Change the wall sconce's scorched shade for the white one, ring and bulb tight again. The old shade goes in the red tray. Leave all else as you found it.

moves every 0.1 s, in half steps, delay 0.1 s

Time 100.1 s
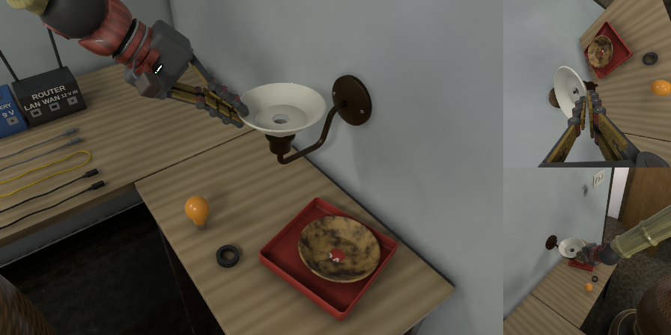C543 R489595387568571515430570485003e398472315

R495504496
R497506497
R499508497
R499508497
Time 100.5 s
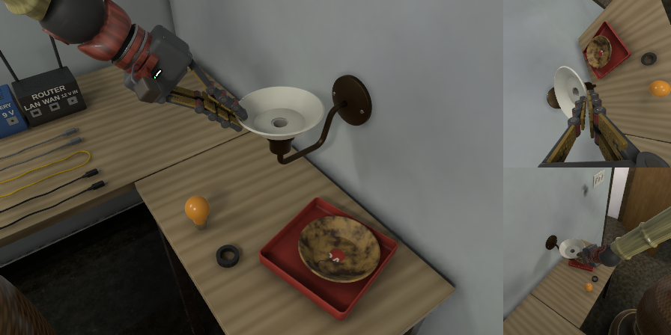C543 R488597386568571515430570485003e398473315

R499508497
R499508497
R499506497
R499506497
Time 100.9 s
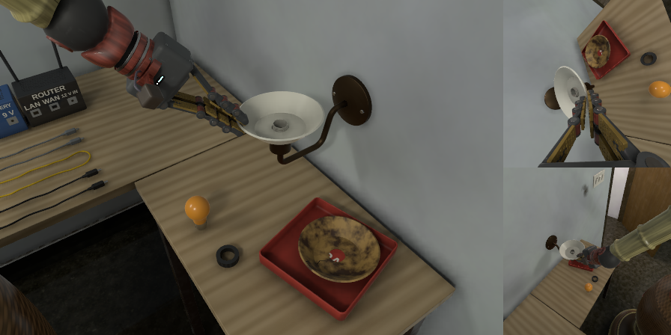C543 R488600386568572515430570485003e399474316

R497504497
R497502497
R499500497
R499500497
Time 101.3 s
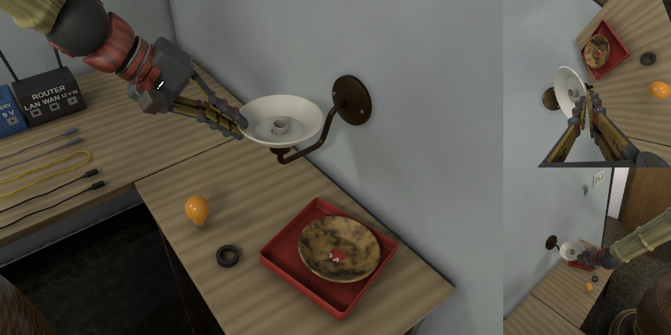C543 R488602386568572515430570485003e399476317

R499502497
hold
hold
R499502497499500502511
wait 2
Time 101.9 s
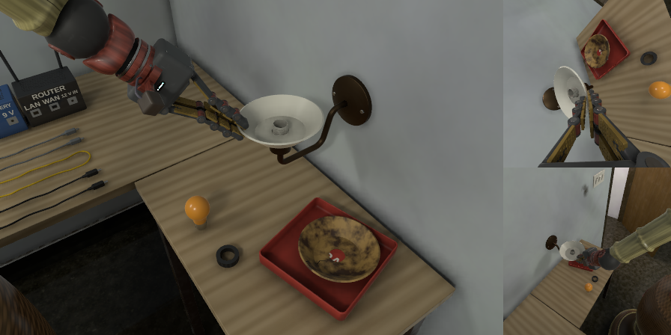C543 R488602386569571515430570485003e399476317

hold
hold
hold
hold
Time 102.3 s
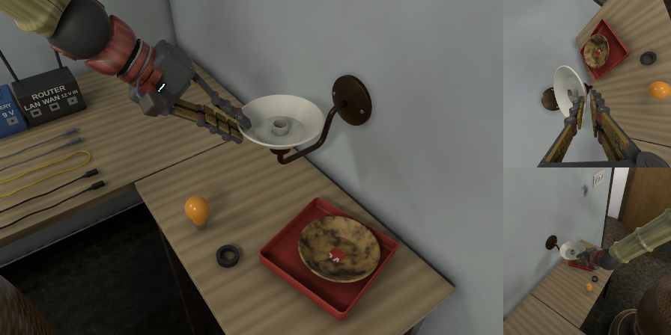C543 R488603386568571515430570485017e399476317

hold
hold
R482480492
R464468487499498502540
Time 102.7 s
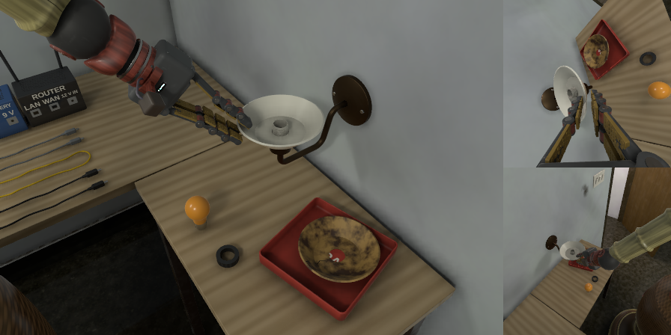C543 R488602386568572515430570485017e399476317

R458486476495492511540
R461520464489484521540
R473546462486480527540
R483556464486480529540
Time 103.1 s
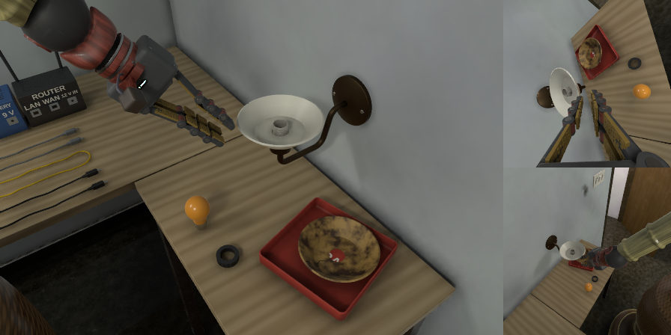C543 R480602381559579516425561475018e398469313

R490560463486480529540
R493560465486480529500
R496554468486482527500
R499548471486484522500
